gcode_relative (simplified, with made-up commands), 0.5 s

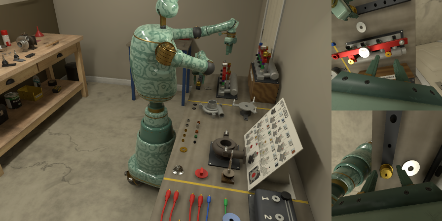R 344 137 46, 0 -1 -100, 100 5 0, 53. L 577 205 260, 0 0 -100, 68 73 0, 40. Base. Camera -70 -1654 851, 7 86 -50, 100 -8 0

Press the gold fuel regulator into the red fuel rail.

T1 G91 G1 X0.1 Y-0.1 Z-1.9 A0.0 B0.0 C0.0 S13.2
